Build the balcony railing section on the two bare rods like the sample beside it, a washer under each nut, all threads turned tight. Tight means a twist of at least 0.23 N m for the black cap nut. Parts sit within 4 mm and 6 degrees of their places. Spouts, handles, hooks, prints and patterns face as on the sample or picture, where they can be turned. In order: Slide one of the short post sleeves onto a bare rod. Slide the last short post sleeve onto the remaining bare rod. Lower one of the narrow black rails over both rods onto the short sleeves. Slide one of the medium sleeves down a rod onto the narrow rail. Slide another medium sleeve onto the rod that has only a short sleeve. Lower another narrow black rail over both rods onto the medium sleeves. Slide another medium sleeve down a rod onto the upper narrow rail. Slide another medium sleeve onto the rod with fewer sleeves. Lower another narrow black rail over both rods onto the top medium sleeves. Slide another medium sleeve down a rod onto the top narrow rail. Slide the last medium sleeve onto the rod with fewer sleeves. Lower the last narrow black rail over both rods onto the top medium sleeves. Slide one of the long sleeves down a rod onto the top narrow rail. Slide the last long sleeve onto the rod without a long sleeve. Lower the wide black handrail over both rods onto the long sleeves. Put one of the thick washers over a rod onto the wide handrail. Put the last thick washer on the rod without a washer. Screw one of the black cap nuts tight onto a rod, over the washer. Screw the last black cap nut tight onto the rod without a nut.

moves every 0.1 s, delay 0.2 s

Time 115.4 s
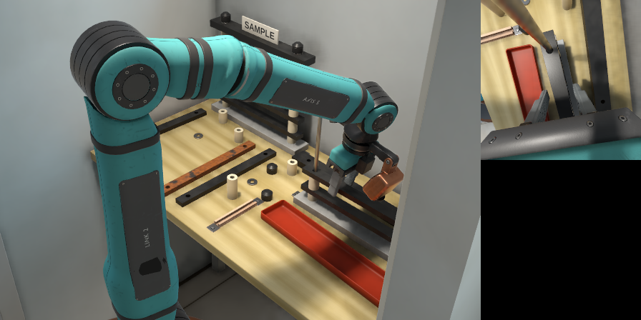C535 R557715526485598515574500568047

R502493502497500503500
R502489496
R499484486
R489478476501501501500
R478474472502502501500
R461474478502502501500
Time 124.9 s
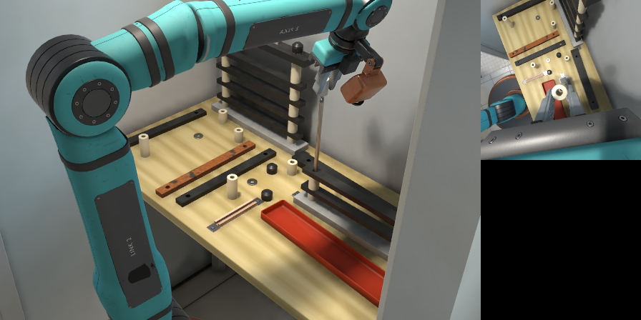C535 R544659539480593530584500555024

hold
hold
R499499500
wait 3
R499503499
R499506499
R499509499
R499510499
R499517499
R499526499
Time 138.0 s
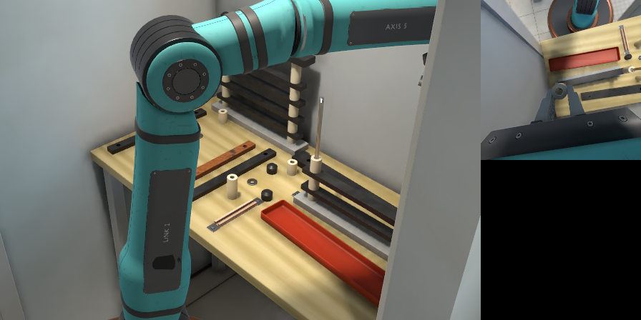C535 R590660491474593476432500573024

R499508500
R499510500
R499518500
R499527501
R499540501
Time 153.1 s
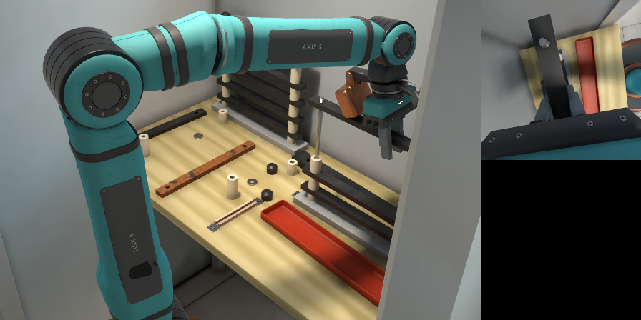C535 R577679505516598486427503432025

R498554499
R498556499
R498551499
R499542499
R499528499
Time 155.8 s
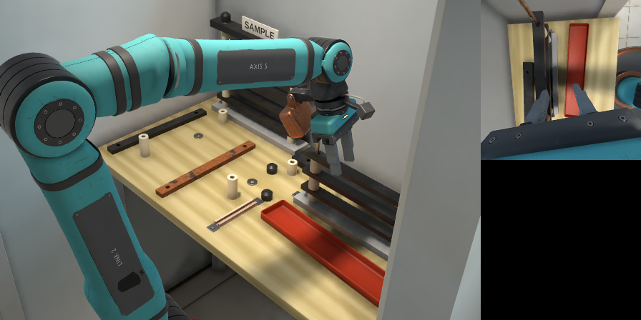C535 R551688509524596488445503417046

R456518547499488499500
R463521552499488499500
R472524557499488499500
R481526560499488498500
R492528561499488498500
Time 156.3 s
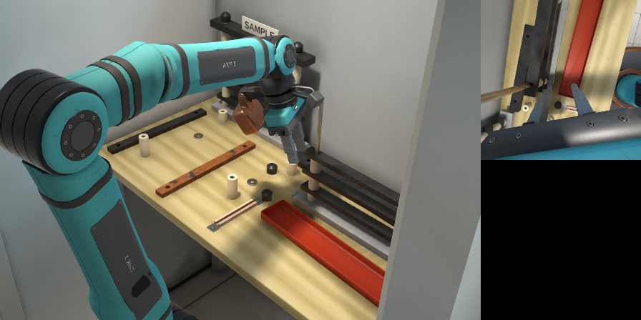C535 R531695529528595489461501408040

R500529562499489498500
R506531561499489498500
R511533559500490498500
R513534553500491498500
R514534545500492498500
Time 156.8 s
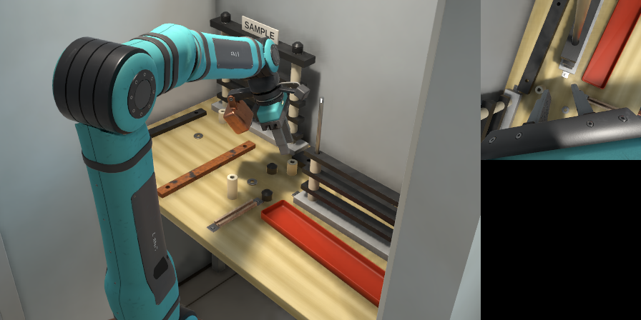C535 R529708556533594492478500402040

R510530530500494499500
R506525516
R502519505
R501515501
R500510499
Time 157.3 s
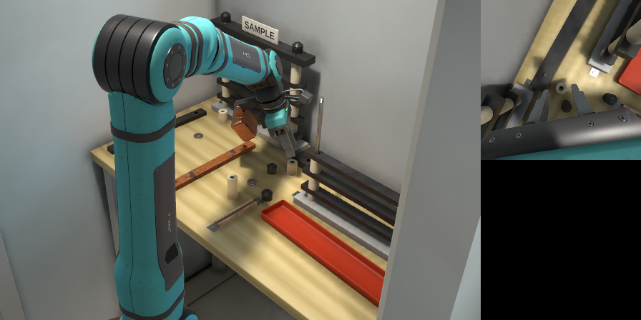C535 R534722571535593495487499401040

R500504499
hold
hold
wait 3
R501499499
hold
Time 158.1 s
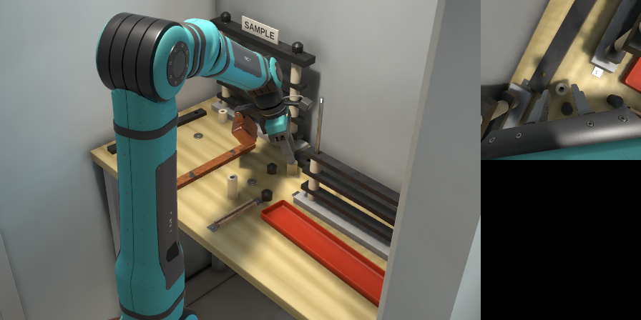C535 R534725572535593495487500401040

hold
hold
R499505499
R499512499
R499519499
R499522499
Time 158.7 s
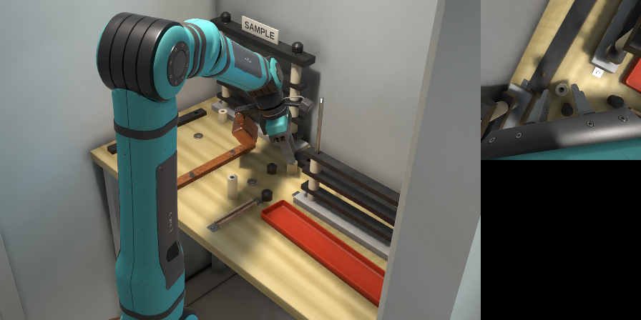C535 R534726572535593495487500401040

R499519499
R500514499
R500507499
hold
hold
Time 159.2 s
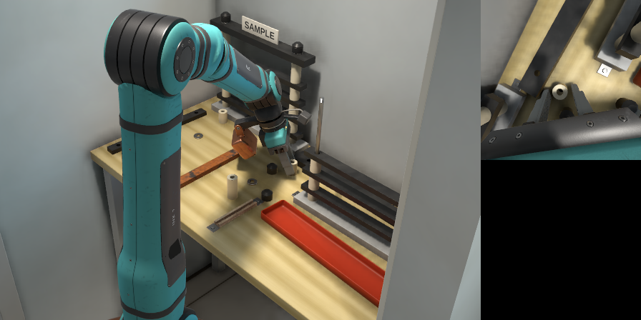C535 R534735572535593495487500401040

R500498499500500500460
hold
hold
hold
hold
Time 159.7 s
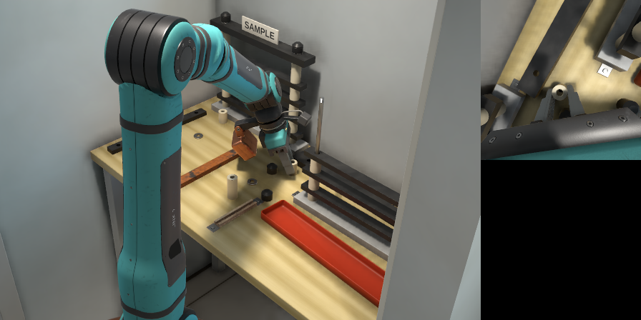C535 R534735571535593495487499401024

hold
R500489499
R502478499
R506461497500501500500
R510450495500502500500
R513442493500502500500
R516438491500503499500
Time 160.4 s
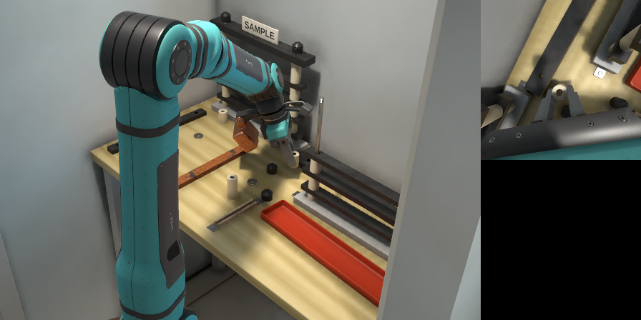C535 R535726571535593495487499401024

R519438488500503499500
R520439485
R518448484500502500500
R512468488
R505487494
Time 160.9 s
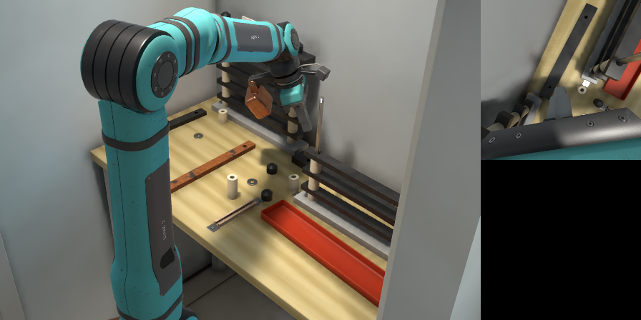C535 R543700566535593494483500401000

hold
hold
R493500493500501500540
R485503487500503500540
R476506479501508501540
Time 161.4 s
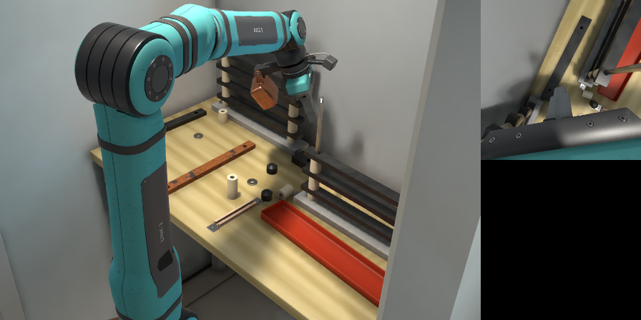C535 R545695564535593493482500402000

R471510475501513502519
R470516474501518502500
R471523475500520502500
R477533477501521502500
R484541478501521503500
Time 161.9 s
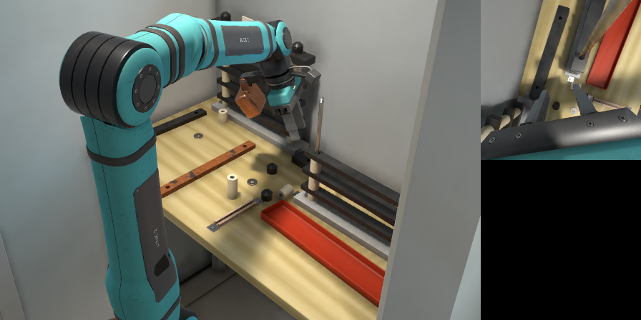C535 R534699555532594489466500406046

R492549482501520503500
R498552486501518502500
R501547492501513502500
R501536495501508501500
R501524498
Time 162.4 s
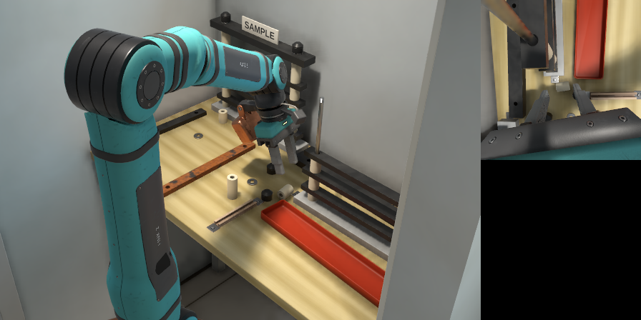C535 R529720547524595481439500421046

R500516499501501500500
R500508499
R499503499
hold
hold
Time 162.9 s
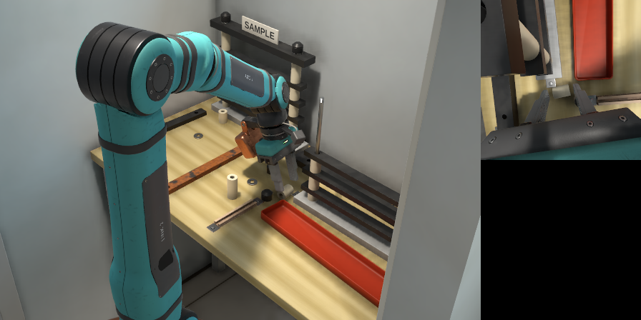C535 R529729547523596481435500424046

hold
R499507501500499500500
R498516502500498500500
R498520502
R499518501
R500510500
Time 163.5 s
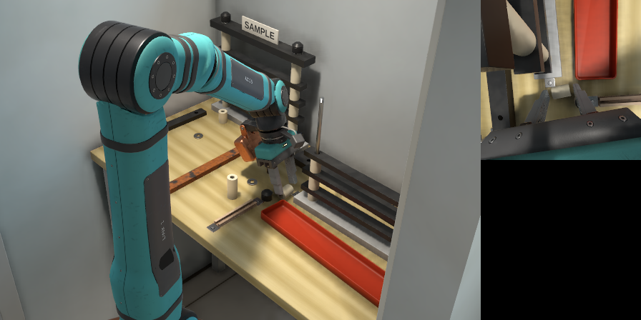C535 R529733547523596481436500423046

hold
hold
R499499499500500500460
R499499499500500500460
R500499499500500500460
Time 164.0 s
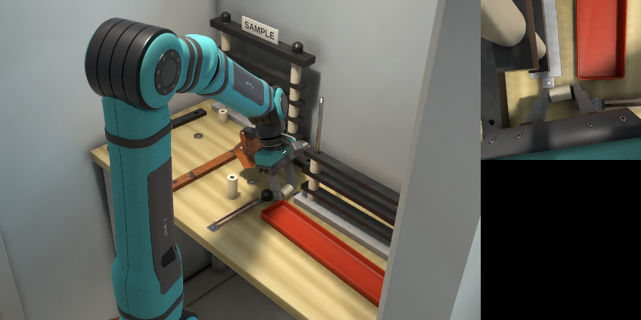C535 R529737547523596481436500423046

R500499499500500500490
R500499500500500500490
R500499500500500500490
hold
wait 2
R499499499
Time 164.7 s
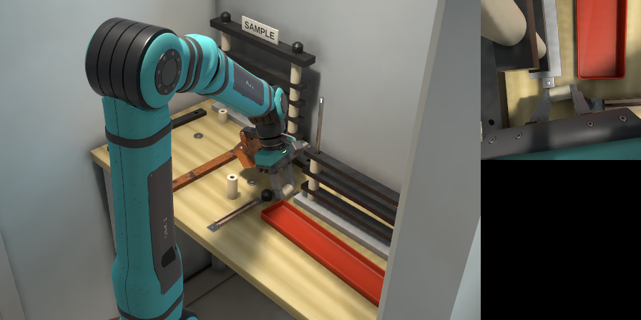C535 R529737548523596481436500423036

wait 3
R499490500
R498482503
R494476510
R488478519
R481481531
R476485541
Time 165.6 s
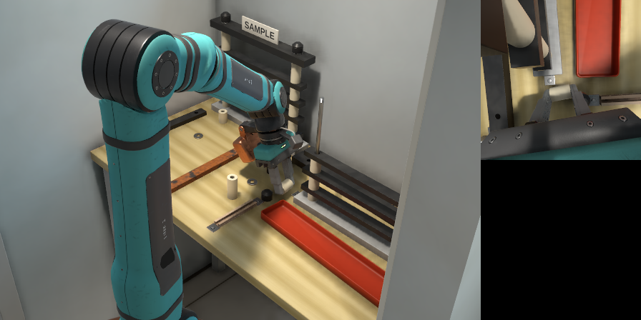C535 R528732549523596481437500423036

R472493547
R472501548
R473508545
R476513540
R481518530
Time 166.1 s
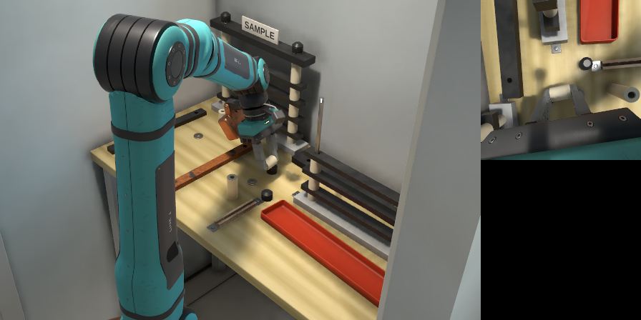C535 R518727566523595481436500423036

R487520521
R494518510
R497513503501500500514
hold
R500501499
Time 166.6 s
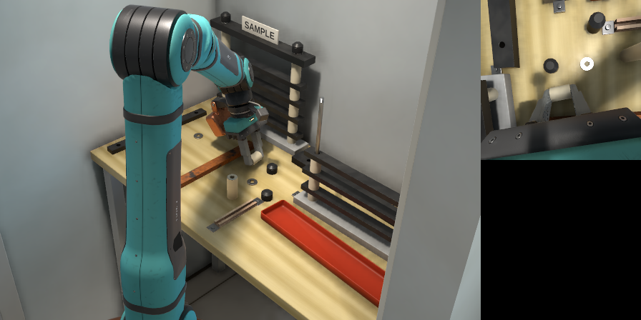C535 R510735580523595481436500423036

hold
hold
hold
R499493499501503502500
R499487499503506503500
R498484500505511505500
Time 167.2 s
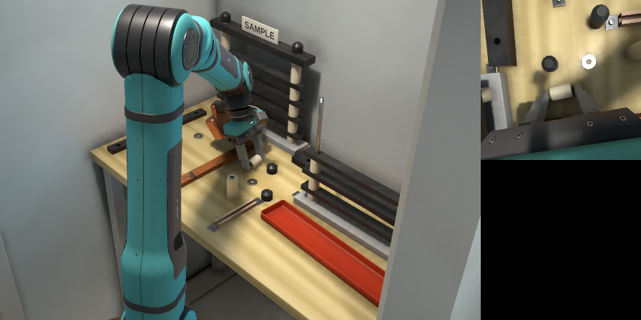C535 R510737580523596481436500423050

R497486500507515507500
R497489500508518508500
R497490500510519508500
R497491500511519507500
R497491499511519507500
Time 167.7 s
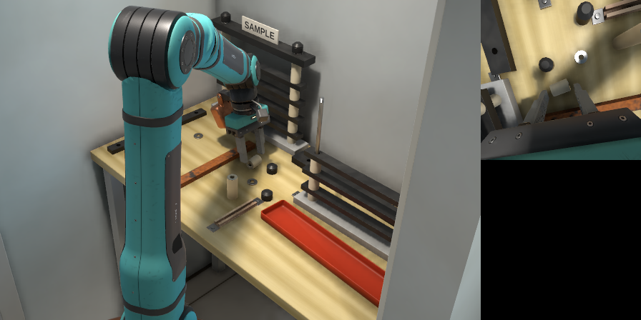C535 R509732580512598486424500435050

R497492499511519506500
R497492499511520506500
R498492500512520505500
R499492500512520504500
R499492499513519503500
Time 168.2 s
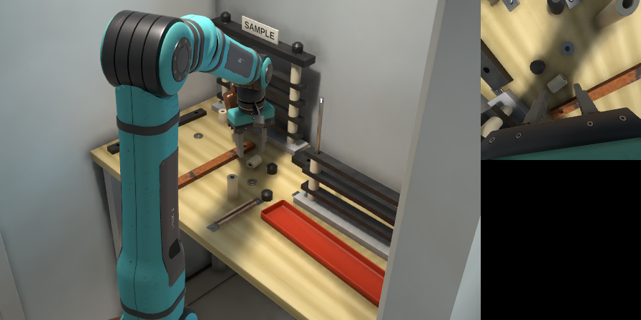C535 R508728580500600501408500461050

R499492498513519503500
R499492499513519502500
R499492499513519501491
R500492499513519500500
R500492498514519499500
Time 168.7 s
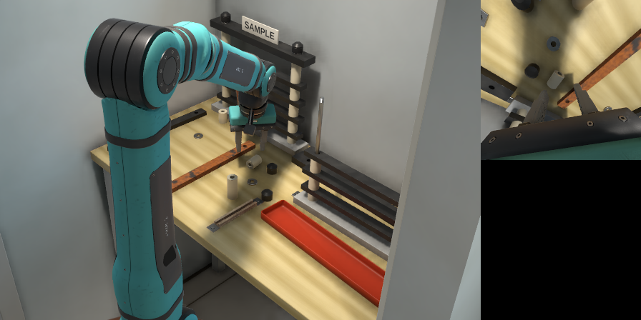C535 R507725581498598520400500490050

R501493499514519498500
R501493498514519498500
R501493499514519497500
R502492498514519496500
R502492498514518495500
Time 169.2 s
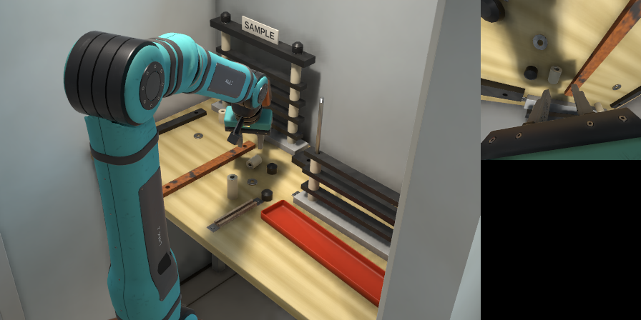C535 R508723580508592539402500520041

R503493498514518494500
R502494498512516494500
R502494498511514494500
R501496498510512494500
R502498498509511494500
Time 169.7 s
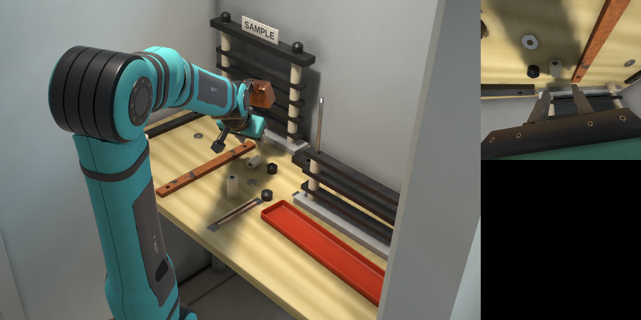C535 R509720580528580553412500547041

R502500498509510494500
R502503499508509495500
R501509499506506496500
R500513499
R500515499
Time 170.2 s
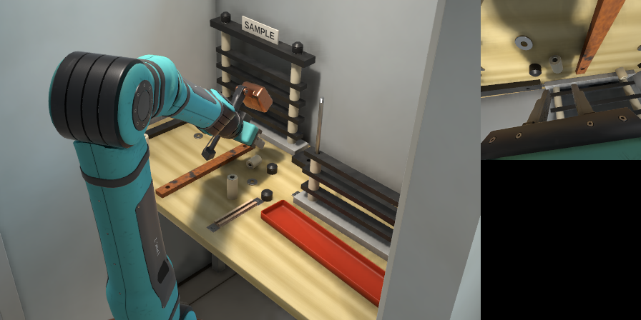C535 R510720579544570557421500561041

R499511499
hold
hold
R500499499
hold
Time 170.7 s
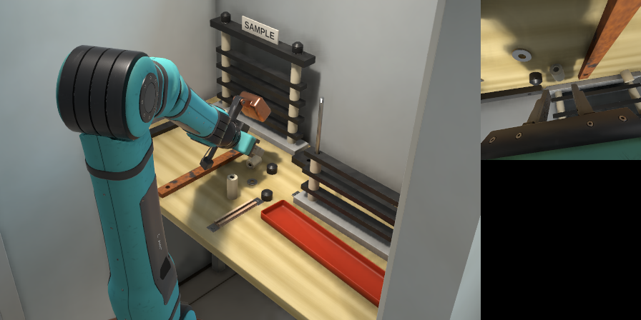C535 R510725579546567558422500563041

hold
R501503500500499500500
R502510502500498500500
R503517503500497500500
R502523502
R501522500500498500500
R500518499
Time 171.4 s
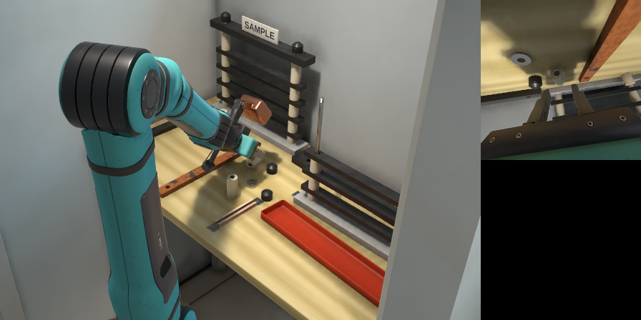C535 R510728580545567559421500561041

R500510499
hold
hold
R499499499500500500460
hold
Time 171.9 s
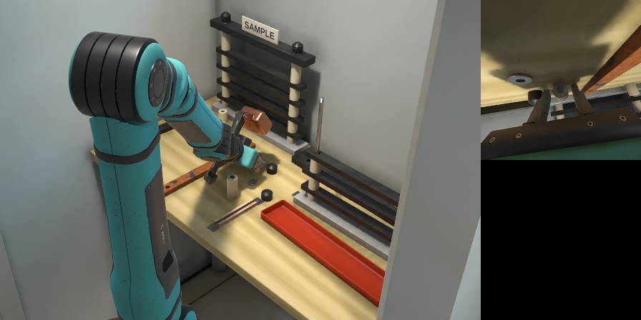C535 R511736580544567559420500560041

hold
hold
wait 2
R501489497499501501500
R502480495
R502474491497502502500
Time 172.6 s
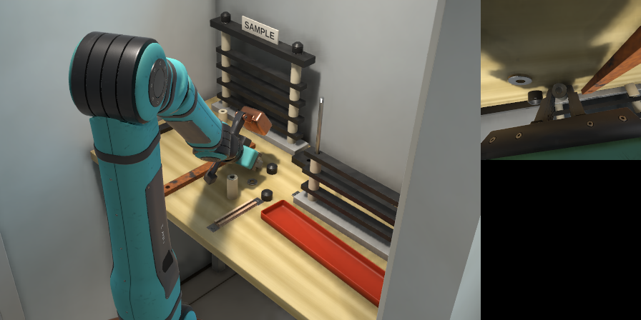C535 R511736580544567559420500560024

R502475488496502503500
R502477486494502504500
R503477486494502505500
R503476484494502505500
R505472479492502507500
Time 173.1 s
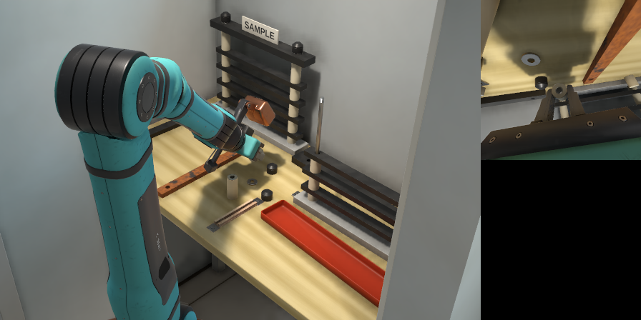C535 R512727576543572555421500562024

R506468474490501508500
R508463469488501510500
R510458464486500511500
R512454459485498512500
R515453456484495512500
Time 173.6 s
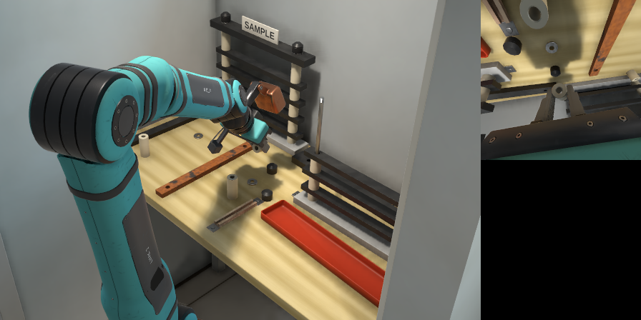C535 R514714567536583543423500564024

R518454456484492511500
R522455456484490511500
R526457456484488510500
R529458456484487509500
R533461456484486508500
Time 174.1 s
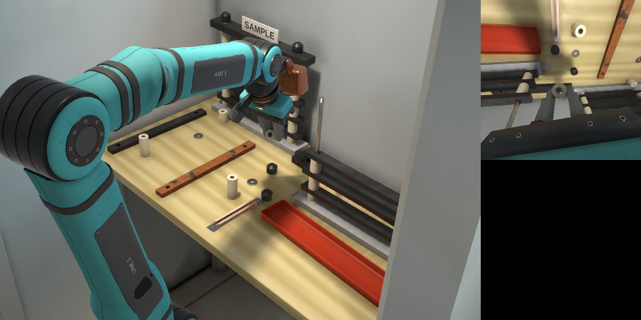C535 R521694548517595525418500557024

R537463456483486508500
R541466456482486507500
R545468457481487506500
R548471458481488505500
R550473459481489505500
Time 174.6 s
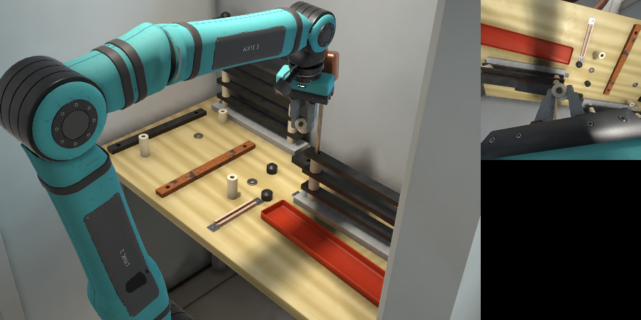C535 R536677529501600504408499538024

R552475460480490505500
R553476461479491504500
R554478461478491503500
R554479462477491503500
R553480463477492502500
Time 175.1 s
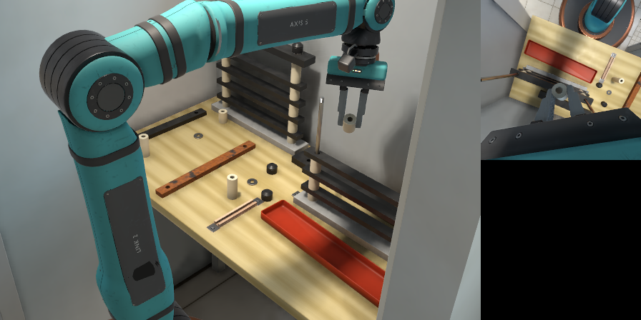C535 R557665512493597476402499522024

R552481465477492502500
R548484467478492501500
R542488471480493501500
R532495478483495500500
R521502486489497499500
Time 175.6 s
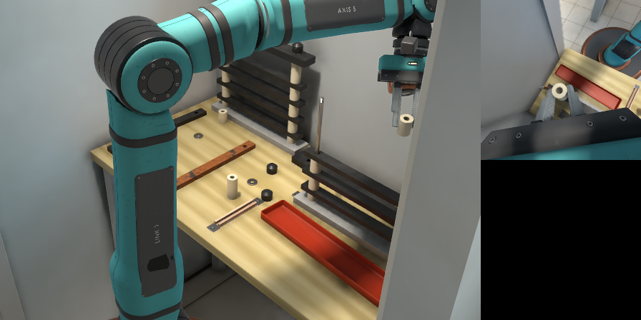C535 R580657496494584446400499509024

R511506493494498499500
R504505497
hold
hold
hold
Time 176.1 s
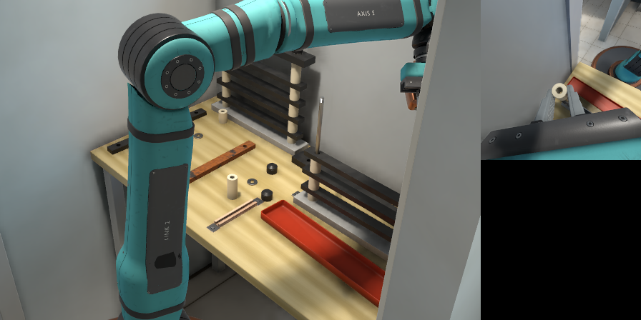C535 R590657490497574433400499504024

hold
hold
R498499500
hold
hold
R498499500
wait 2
R499502500
R500505501
R500508501
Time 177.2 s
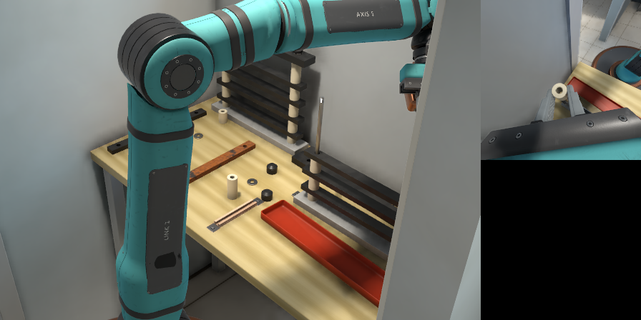C535 R589657490497574433400500504024

R500510500
R499512500
R499517499
R499529500
R499542500
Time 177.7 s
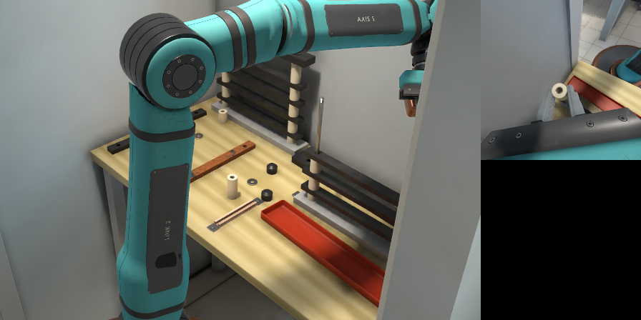C535 R590662490497574433400500504024

R499555500
R499560500
R499558500
R499550500
R499535500
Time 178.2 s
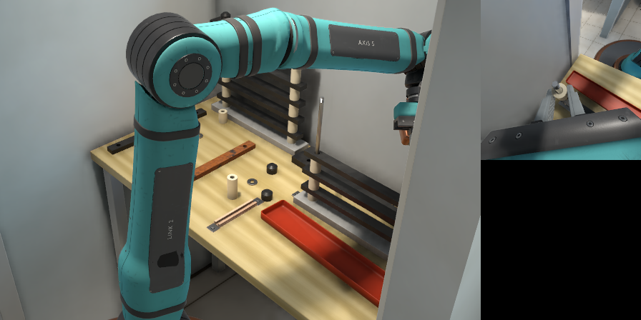C535 R590681490497574433400500505024

R499521500500500500522
R499509500
hold
hold
hold
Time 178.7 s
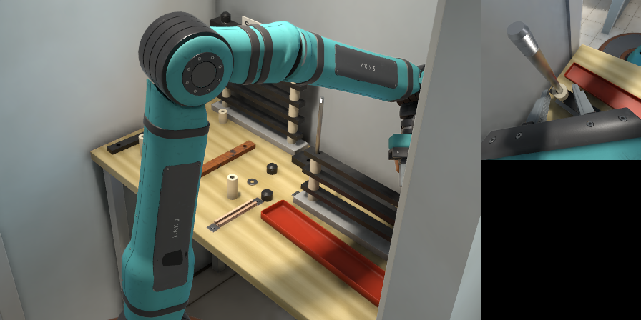C535 R590696490497574432400500504046

hold
R498490504501499500500
R497479510501497500500
R492464518501493499500
R486455525502489499500
R479450531503484500500
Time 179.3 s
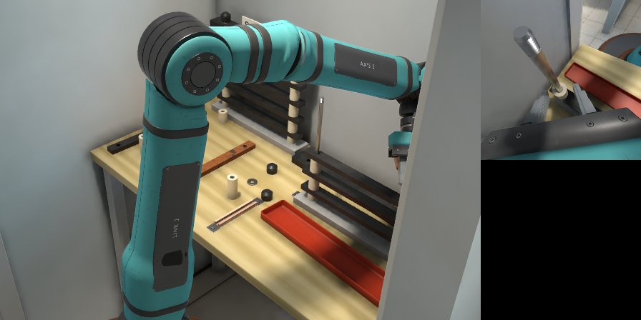C535 R589694492497574433400499503046

R474451534504481501500
R470455537505479501500
R466460538505478501500
R463464541504478501500
R461468543504478501500
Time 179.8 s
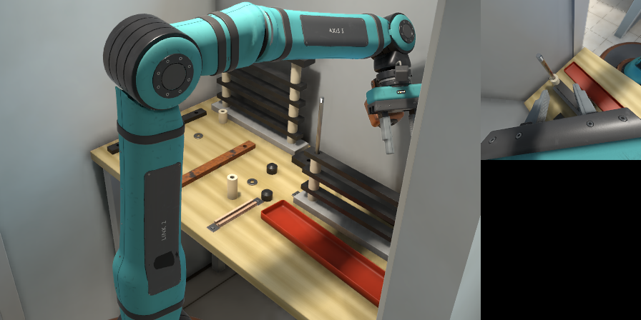C535 R581674505513577438402500479046

R459474546504479502500
R457479547504480502500
R456485548504481502500
R455491549503482502500
R455497550503482503500
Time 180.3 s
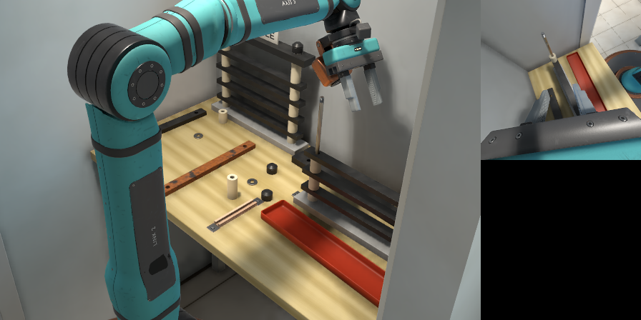C535 R563660525530581450415500448046

R455502551503483503500
R456508552503484503500
R457514552503484503500
R459520551502484503500
R460524550502485503495
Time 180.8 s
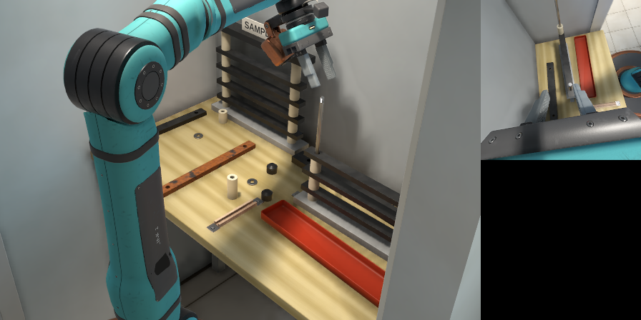C535 R544659548540584463432500427046

R462529549502486503500
R463532549502486503500
R465535548502486503500
R466537548502486503500
R467538548502486504500
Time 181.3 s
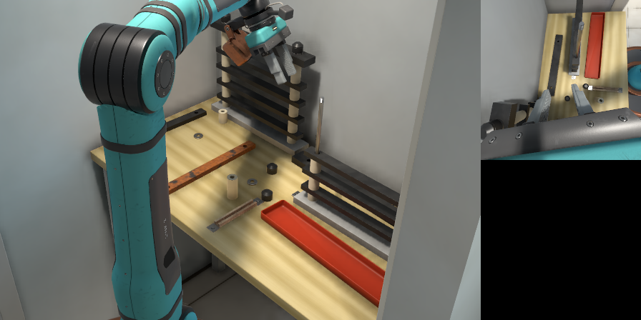C535 R526670570544586475451500413041

R468539548502486504500
R469539548502486504500
R470539548502486503500
R470538549501486504500
R471538549501486504500
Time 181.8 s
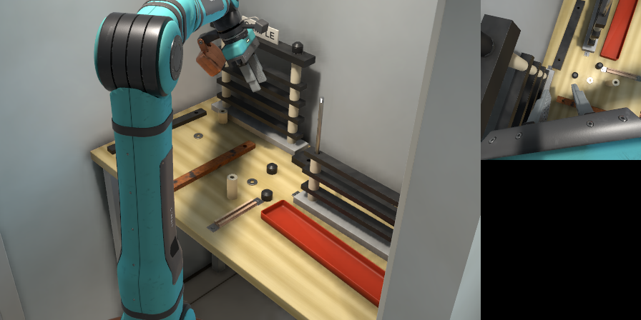C535 R512686592544589486471500404041

R471538550501485504500
R472538550501485504500
R472537551501485504500
R474537550501485504500
R476535546501486504500
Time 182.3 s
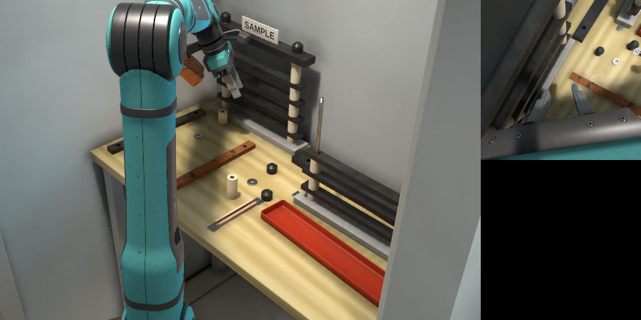C535 R499703614541591497493500400041

R480533538500489504500
R487529526500492503500
R493524514
R498519504
R499514500
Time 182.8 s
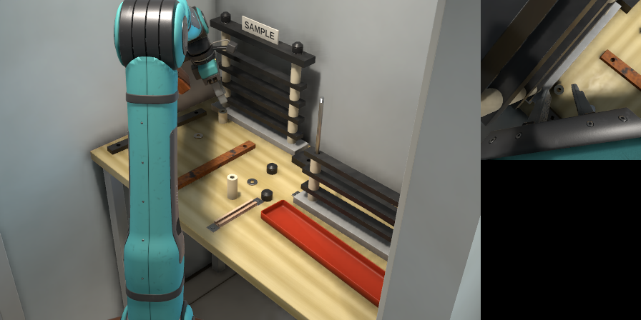C535 R489719634536593504512500401041

R500509499
hold
hold
R500498499
hold
